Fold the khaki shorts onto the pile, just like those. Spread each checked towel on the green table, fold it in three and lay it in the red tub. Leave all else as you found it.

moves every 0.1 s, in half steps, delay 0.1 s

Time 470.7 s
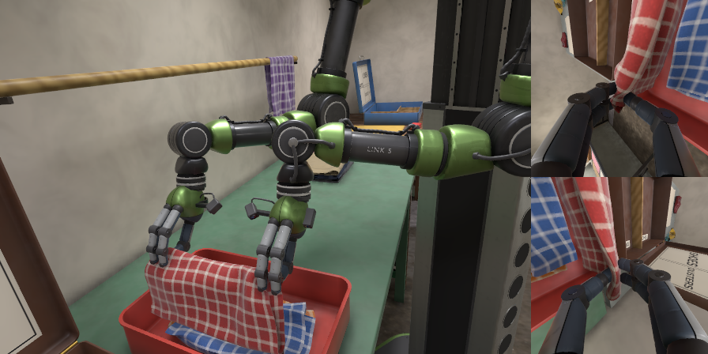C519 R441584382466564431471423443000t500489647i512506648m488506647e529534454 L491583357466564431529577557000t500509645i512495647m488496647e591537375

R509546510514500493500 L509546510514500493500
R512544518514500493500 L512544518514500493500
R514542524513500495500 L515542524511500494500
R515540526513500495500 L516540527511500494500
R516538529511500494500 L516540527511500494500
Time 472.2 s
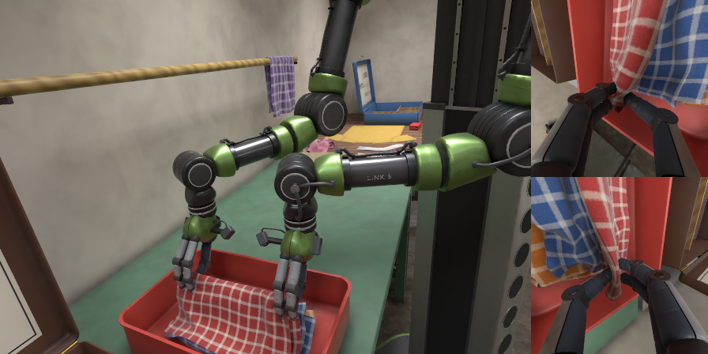C519 R447605395474581447464441428000t500489647i512505648m488506647e529533455 L498605369474581447536559572000t500509645i512495647m488497647e591537375

hold
R503500503
hold
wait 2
R505504504503500499500 L505504504503500499500
R507508510 L507508510505500498500
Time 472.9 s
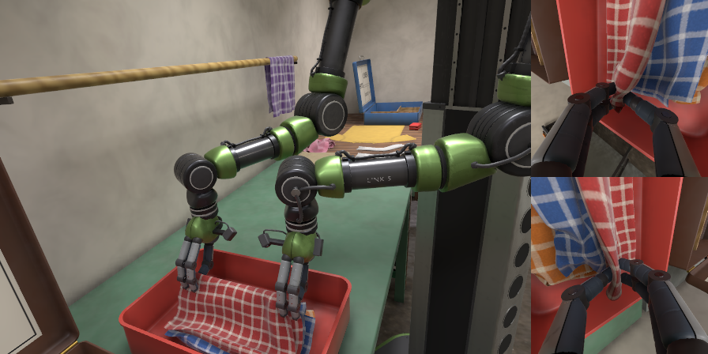C519 R448607396475582449463443427000t500489647i512505648m488506647e529534455 L498607371475582448537557573000t500509645i512495647m488497647e591537375

R511514516506500496500 L511514516508500497500
R513516521508500497500 L513516519508500497500
R515518524511500496500 L515518524511502496500
R516518527511500496500 L517518525511502496500
R516518529511500494500 L518518528513500495500
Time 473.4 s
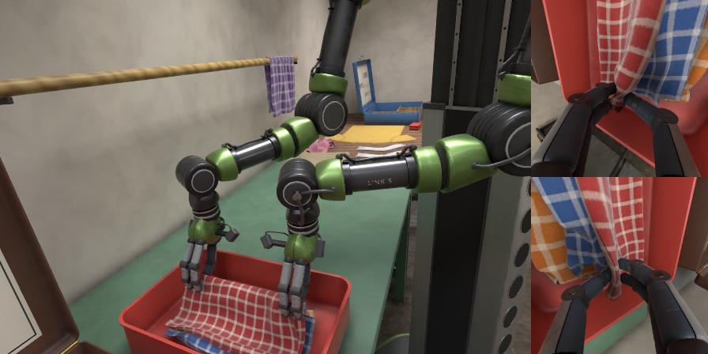C519 R450610400477585453462447424000t500489647i512505648m488506647e529534455 L500610374476585453538553576000t500509645i512495647m488497647e591537375

R518516530513500495500 L520516529513500495500
R518514530514500493500 L518516530514500493500
R516512527514500493500 L518514528512500492500
R515510526511500494500 L515510526511500494500
R512506523511500496500 L513506521511500496500
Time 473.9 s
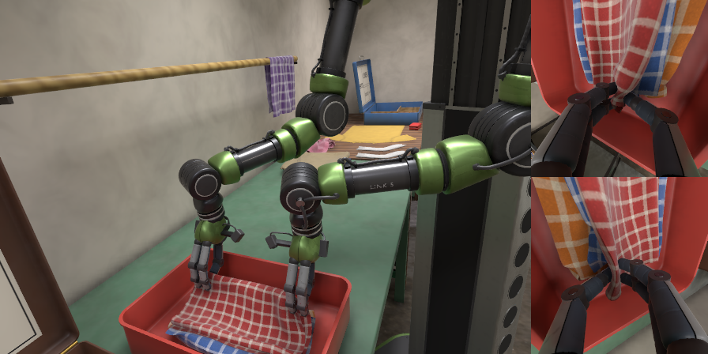C519 R453613405480590460460456420000t500488647i512505648m488506647e529534455 L504613380480590460540545580000t500509645i512495647m488497647e591537375

L509504515508500497500
R505500509
hold
hold
hold
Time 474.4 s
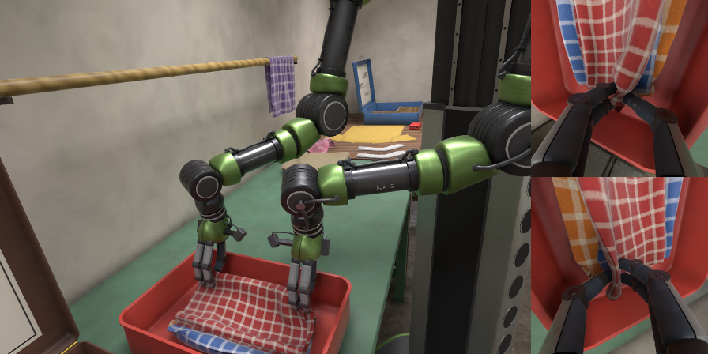C519 R454614408482591464459459418000t500488647i512505648m488506647e530534455 L505614383481591464541541582000t500509645i512495647m488497647e591537375

R501498498506500496500 L503498499506500496500t500471482
R500496496511500494500t500527484i500479488m500482490 L502496496511500494500t500477487i500518490m500517490
R500494496517500490500t500508494i500498496m500499497 L500494496517500490500t500495496i500500496m500499497
R500492496520500489500t500491498i500514498m500514499 L500492496520502489500t500511500i500485499m500484500
R501488498523500488500t500487499i500518499m500516500 L502488496521500487500t500516501i500483500m500481500
R503484499525500487500t500485501i500518500m500516501 L503486499523500488500t500517502i500483501m500481501
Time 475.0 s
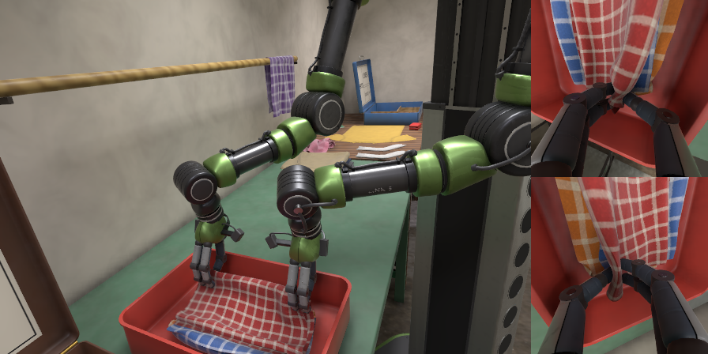C519 R454614407486595472457469415010t500486644i512512646m488513646e524532451 L505614382486595472543531585009t500514644i512487646m488488646e589536374

R503482503522500490500t500493501i500509501m500508501 L503482503520500489500t500508501i500491500m500491500
R507482505517500490500i500502500m500502500 L504480506517500492500t500502500i500498500m500498500
R509482510511500494500 L507480510511500494500t500499500
R510482513t500501500i500499500 L510482513
R509480515 L509482515
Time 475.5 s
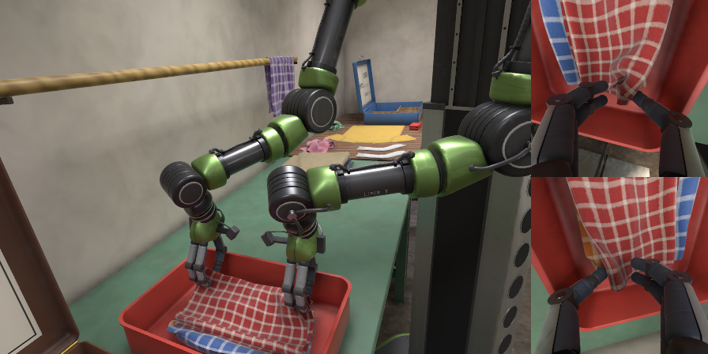C519 R454611409492598484456482412031t500475646i512523646m488523646e521530448 L505610383492598484544518588031t500525645i512477646m488477646e587536374

R509480515500500500500 L509482515500500500500
R508478512495500502500 L508478512495500502500
R507478510491500505500 L507478510491500505500
R505476509488500508500 L505476509488500508500
R506474507486500507500 L506474507485500509500
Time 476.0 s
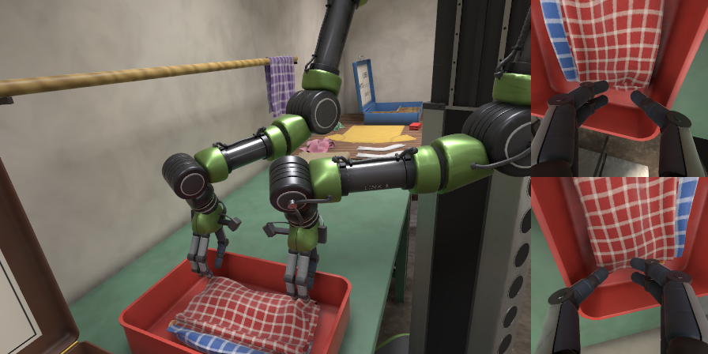C519 R455607411491598482456480412030t500476645i512523646m488523646e525532451 L506607386491598482544520588030t500524645i512477646m488477646e589536374

R506474507485500509500 L506472507485500509500
R505472504483500508500 L505472504483500508500
R503472503483500508500 L503474503483500508500
R503472503483500508500 L503474503483500508500
R504472502485500509500 L504474502486500507500
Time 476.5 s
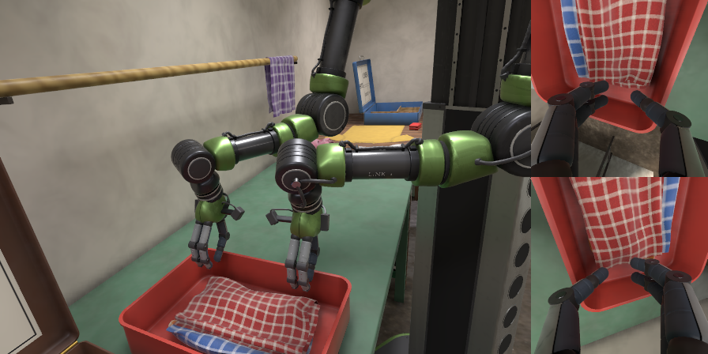C519 R456602412486595472457468415030t500476645i512523646m488523646e531534456 L507601386486595471542532585030t500524645i512477646m488477646e593537375

R504474502485500509500 L502474501486500507500
R502474501485500509500 L502474501485500509500
R503474499484500506500 L502474501485500509500
R501474498486500507500 L502474501485500509500
R501474498486500507500 L501476498486500507500
